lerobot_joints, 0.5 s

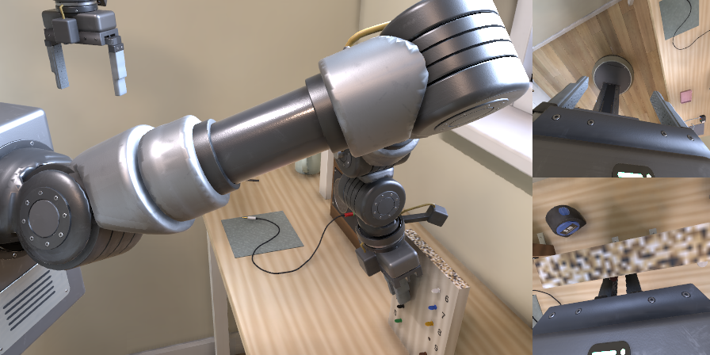R joints -24 120 -6 124 -50 -14 4, 386 -576 108, 22 -28 -94, -79 -61 0, 14. L joints 157 -4 -120 100 -37 60 -154, 387 -23 400, 0 0 -100, 0 -100 0, 110. Torso joints 648. Camera -260 -586 631, 83 31 -46, 35 -94 0
{"right_j1.pos": -24.3, "right_j2.pos": 119.8, "right_j3.pos": -5.7, "right_j4.pos": 123.7, "right_j5.pos": -49.7, "right_j6.pos": -14.4, "right_j7.pos": 3.6, "right_grip.pos": 13, "left_j1.pos": 157.3, "left_j2.pos": -3.6, "left_j3.pos": -119.5, "left_j4.pos": 100.4, "left_j5.pos": -37.4, "left_j6.pos": 59.6, "left_j7.pos": -154.5, "left_grip.pos": 100, "t1.pos": 648.2}

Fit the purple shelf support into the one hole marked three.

{"right_j1.pos": -24.5, "right_j2.pos": 120.4, "right_j3.pos": -5.3, "right_j4.pos": 123.7, "right_j5.pos": -50.2, "right_j6.pos": -12.9, "right_j7.pos": 5.0, "right_grip.pos": 13, "left_j1.pos": 157.3, "left_j2.pos": -3.6, "left_j3.pos": -119.5, "left_j4.pos": 100.4, "left_j5.pos": -37.4, "left_j6.pos": 59.6, "left_j7.pos": -154.4, "left_grip.pos": 100, "t1.pos": 648.1}
